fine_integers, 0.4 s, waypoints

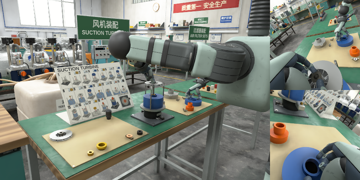R 467 -354 26, -27 33 -90, 76 65 0, 28, tips 13 12 90, 13 67 91, 5 37 62, -8 34 55. L 497 5 188, -30 -31 -90, -65 76 -4, 9, tips 15 -24 91, 15 -52 92, 6 -38 52, -8 -36 46. Base. Camera -165 769 416, 70 -67 -26, -69 -73 1
46703,-35430,2601,-11437,-24812,-2597,2772,1322,1157,9032,1299,6727,9123,533,3652,6221,-817,3413,5503,49697,548,18810,9360,-25593,2645,897,1540,-2355,9095,1467,-5237,9212,553,-3788,5238,-829,-3632,4638,0,0,0

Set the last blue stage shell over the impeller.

46747,-35373,2624,-11435,-24815,-2599,2722,1310,1149,9033,1258,6730,9117,534,3653,6232,-815,3413,5514,49697,548,14810,9559,-25506,2615,0,1532,-3555,8560,1673,-4004,8567,554,-3790,5229,-827,-3636,4630,-10,-61,-1
